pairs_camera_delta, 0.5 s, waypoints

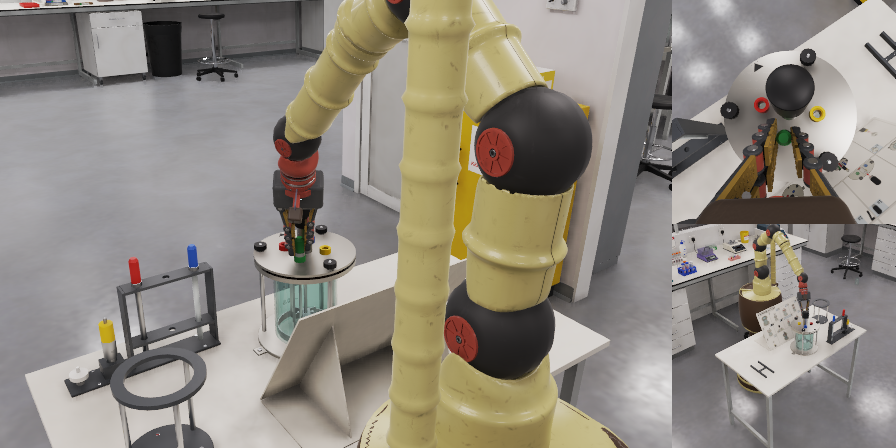R -74 36 1277, -3 67 75, 100 1 3, 18. Base. Camera 810, 1 -91 -41

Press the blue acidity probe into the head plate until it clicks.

position x=+0 y=+0 z=+0 rotation rx=+0.1 ry=+0.0 rz=+0.0 grip=+11 | base forward=+0 left=+0 turn_left=+0.0
